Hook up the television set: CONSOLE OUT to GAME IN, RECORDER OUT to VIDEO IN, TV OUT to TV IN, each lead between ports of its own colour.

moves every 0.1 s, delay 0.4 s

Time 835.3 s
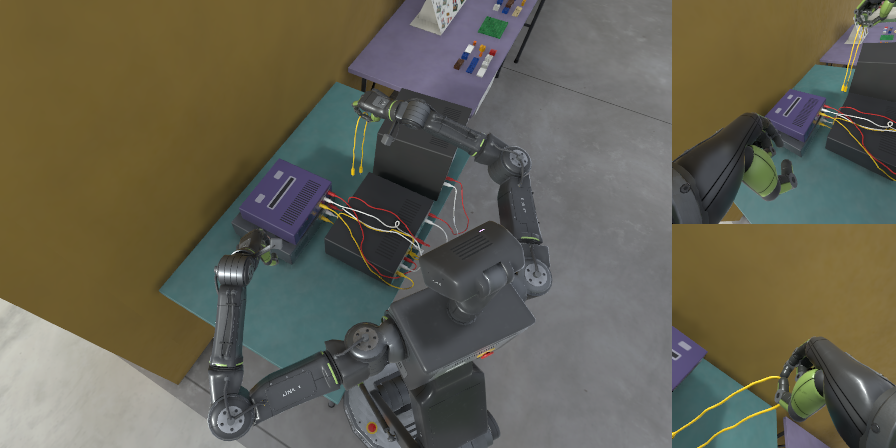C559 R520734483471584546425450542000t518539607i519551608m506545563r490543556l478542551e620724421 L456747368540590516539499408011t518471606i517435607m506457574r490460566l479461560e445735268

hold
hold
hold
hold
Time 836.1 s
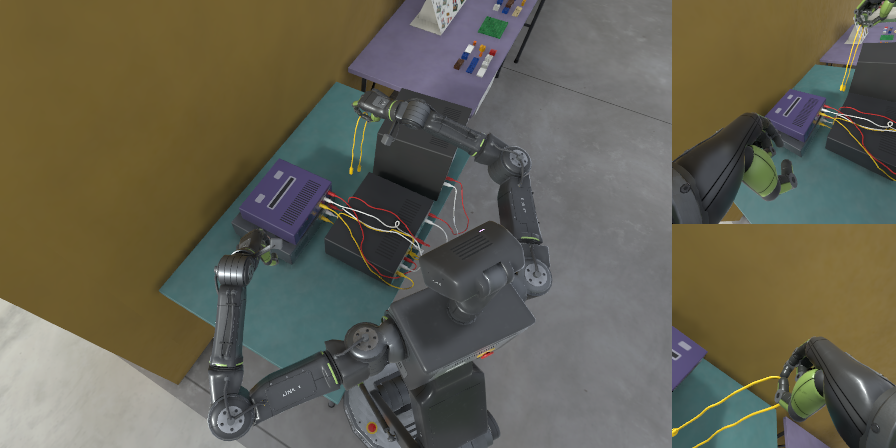C559 R520734483471584546425450542000t518539607i519551608m506545563r490543556l478542551e620724421 L456747368540590516539499408011t518471606i517435607m506457574r490460566l479461560e445735268

hold
hold
hold
hold
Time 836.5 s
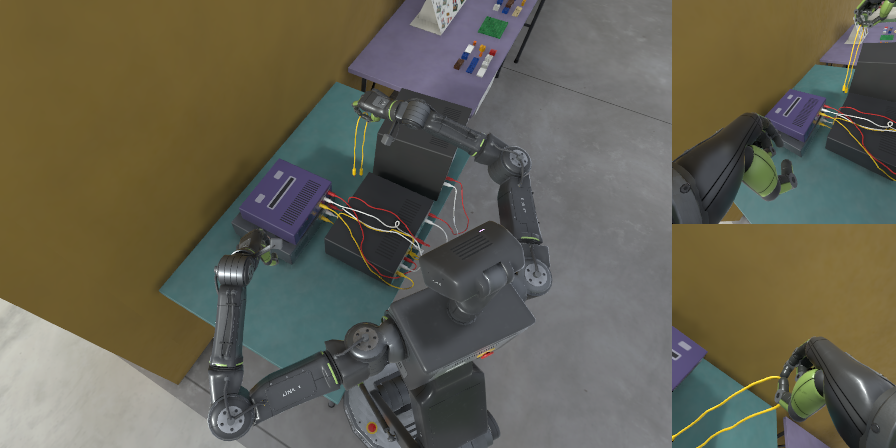C559 R520734483471584546425450542000t518539607i519551608m506545563r490543556l478542551e620724421 L456747368540590516539499408011t518471606i517435607m506457574r490460566l479461560e445735268

hold
hold
hold
hold
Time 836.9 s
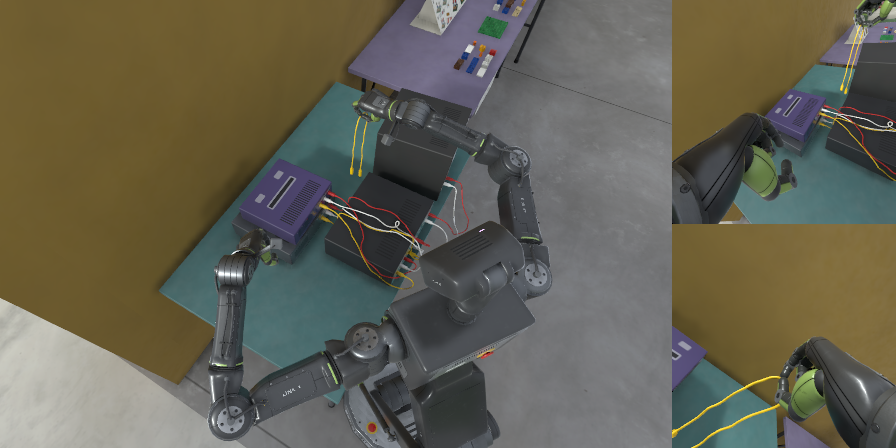C559 R520734483471584546425450542000t518539607i519551608m506545563r490543556l478542551e620724421 L456747368540590516539499408011t518471606i517435607m506457574r490460566l479461560e445735268

hold
hold
hold
hold
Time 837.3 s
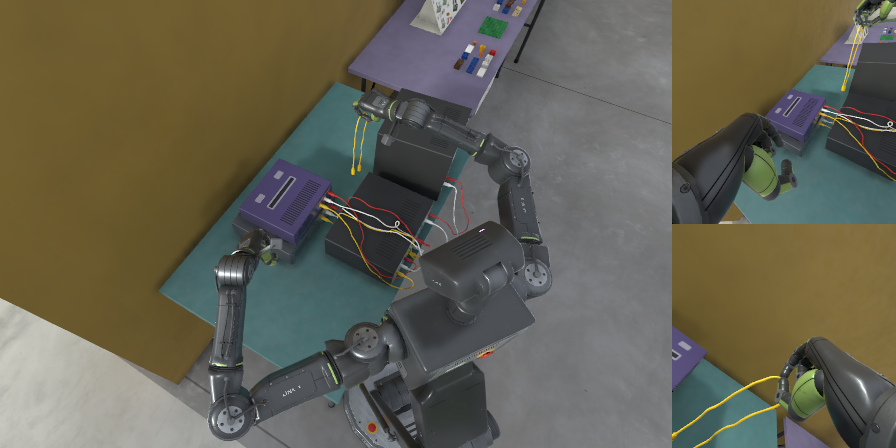C559 R520734483471584546425450542000t518539607i519551608m506545563r490543556l478542551e620724421 L456747368540590516539499408011t518471606i517435607m506457574r490460566l479461560e445735268

hold
hold
hold
hold
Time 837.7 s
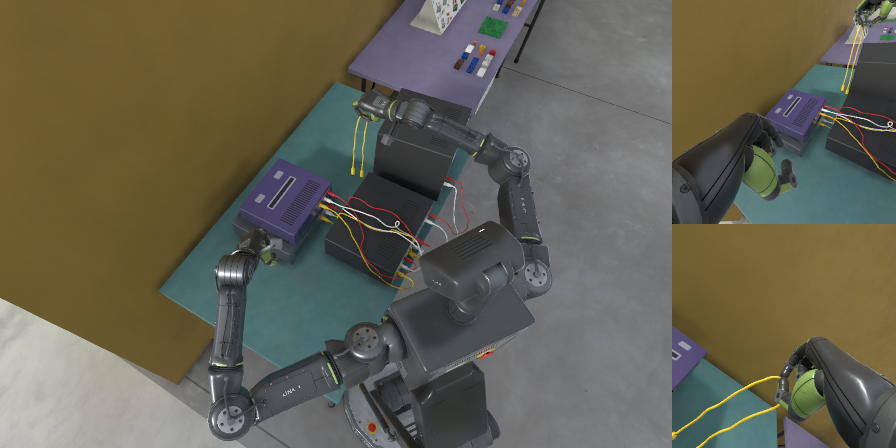C559 R520734483471584546425450542000t518539607i519551608m506545563r490543556l478542551e620724421 L456747368540590516539499408011t518471606i517435608m506457574r490460566l479461560e445735268

hold
hold
hold
hold
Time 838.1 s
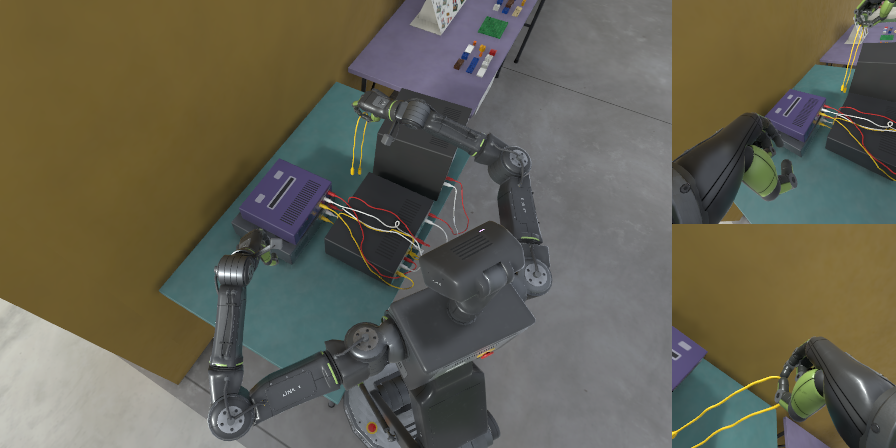C559 R520734483471584546425450542000t518539607i519551608m506545563r490543556l478542551e620724421 L456747368540590516539499408011t518471606i517435607m506457574r490460566l479461560e445735268

hold
hold
hold
hold
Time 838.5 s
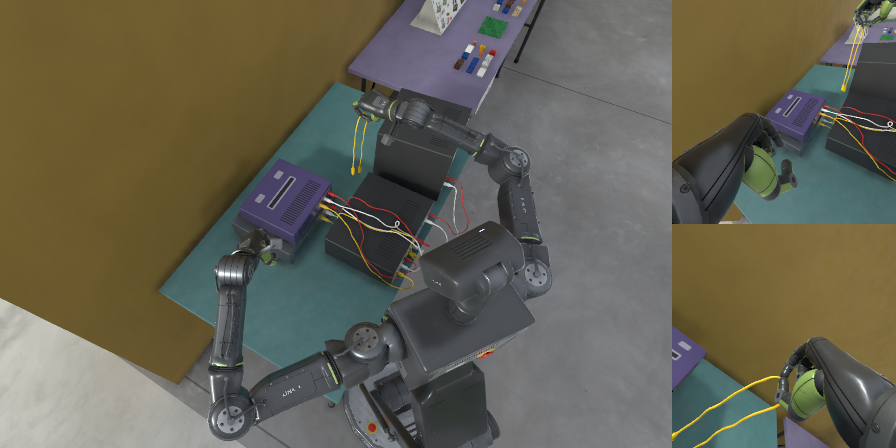C559 R520734483471584546425450542000t518539607i519551608m506545563r490543556l478542551e620724421 L456747368540590516539499408011t518471606i517435607m506457574r490460566l479461560e445735268

hold
hold
hold
hold
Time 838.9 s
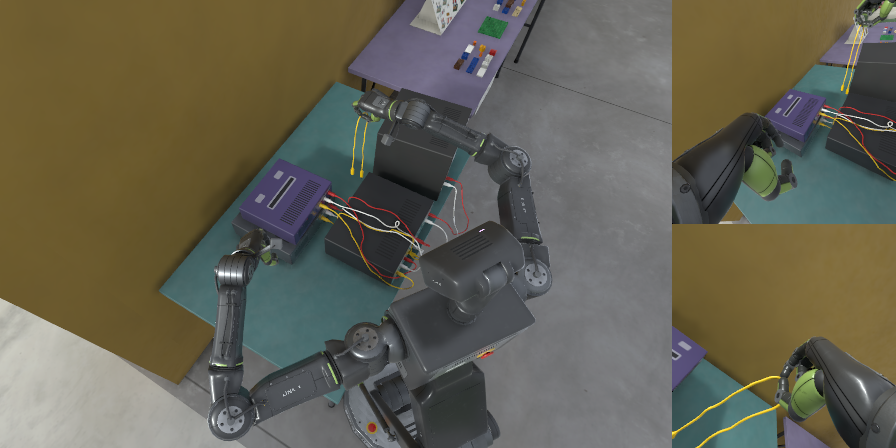C559 R520734483471584546425450542000t518539607i519551608m506545563r490543556l478542551e620724421 L456747368540590516539499408011t518471606i517435608m506457574r490460566l479461560e445735268

hold
hold
hold
hold
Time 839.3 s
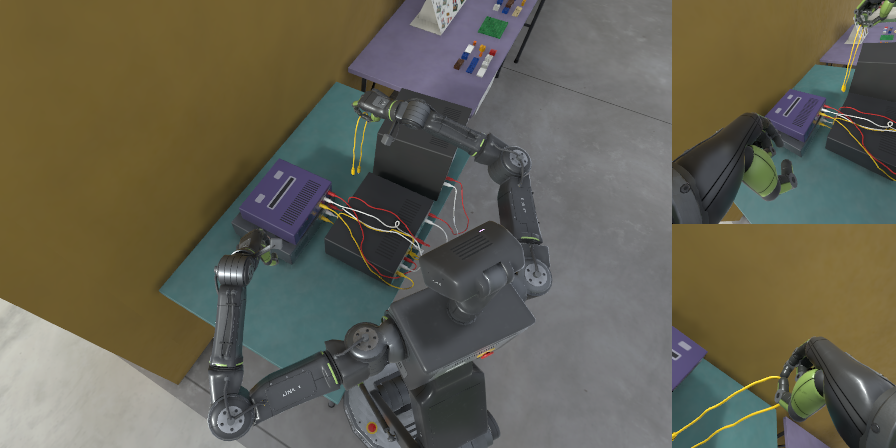C559 R520734483471584546424450542000t518539607i519551608m506545563r490543556l478542551e620724421 L456747368540590516539499408011t518471606i517435607m506457574r490460566l479461560e445735268

hold
hold
hold
hold
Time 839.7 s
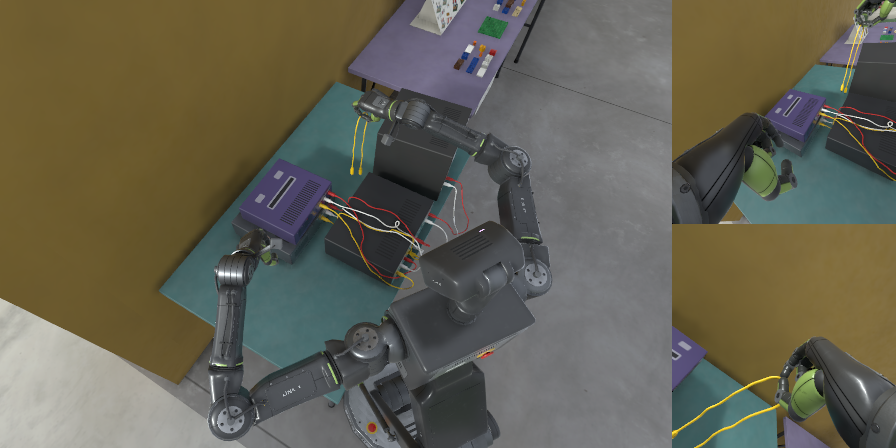C559 R520734483471584546425450542000t518539607i519551608m506545563r490543556l478542551e620724421 L456747368540590516539499408011t518471606i517435607m506457574r490460566l479461560e445735268

hold
hold
hold
hold
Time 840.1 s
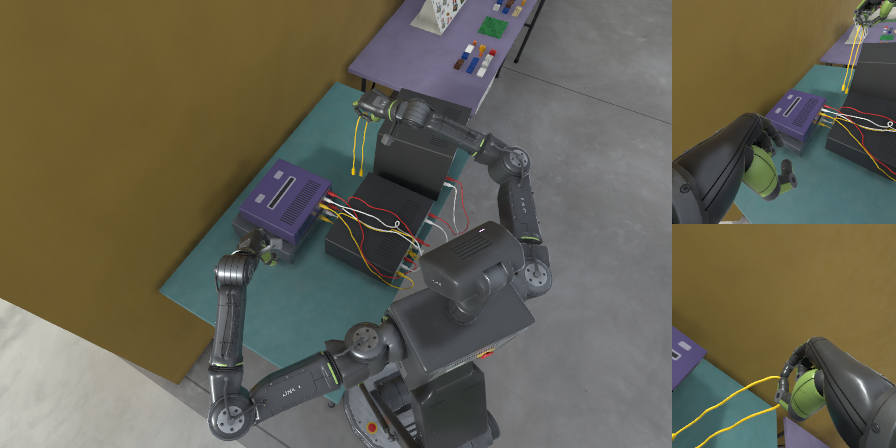C559 R520734483471584546425450542000t518539607i519551608m506545563r490543556l478542551e620724421 L456747368540590516539499408011t518471606i517435607m506457574r490460566l479461560e445735268

hold
hold
hold
hold
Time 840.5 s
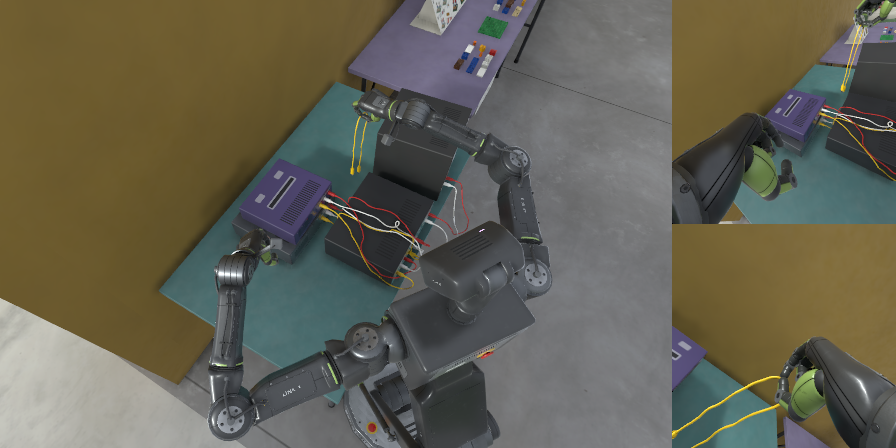C559 R520734483471584546425450542000t518539607i519551608m506545563r490543556l478542551e620724421 L456747368540590516539499408011t518471606i517435607m506457574r490460566l479461560e445735268

hold
hold
hold
hold
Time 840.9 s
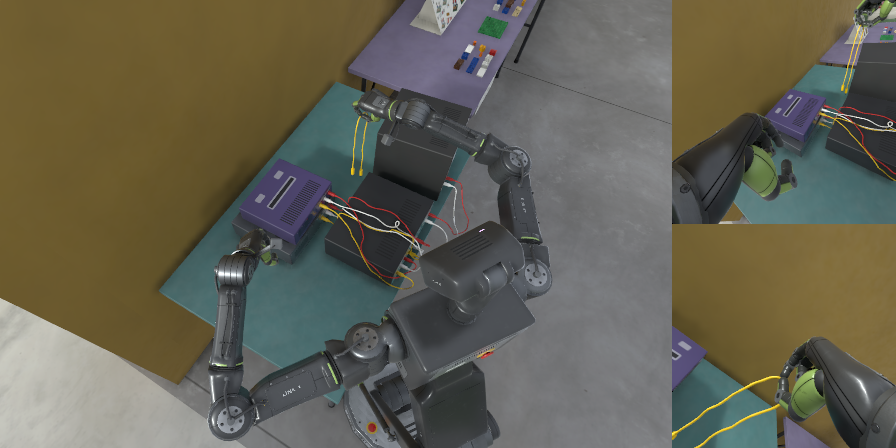C559 R520734483471584546425450542000t518539607i519551608m506545563r490543556l478542551e620724421 L456747368540590516539499408011t518471606i517435607m506457574r490460566l479461560e445735268

hold
hold
hold
hold
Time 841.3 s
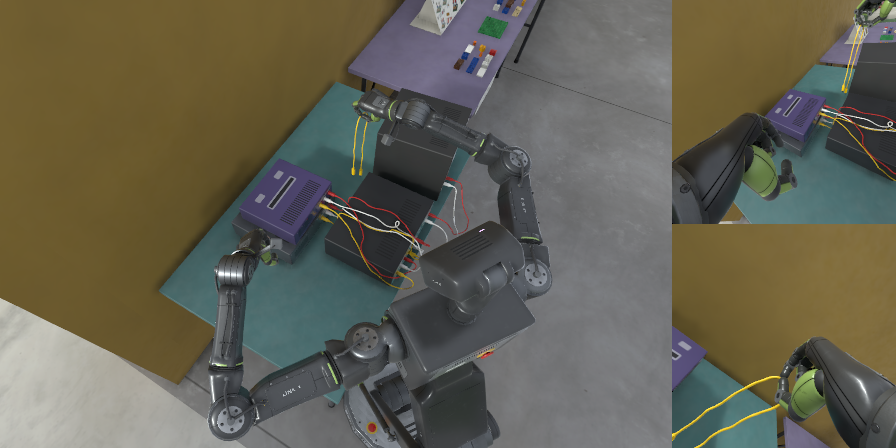C559 R520734483471584546425450542000t518539607i519551608m506545563r490543556l478542551e620724421 L456747368540590516539499408011t518471606i517435607m506457574r490460566l479461560e445735268

hold
hold
hold
hold
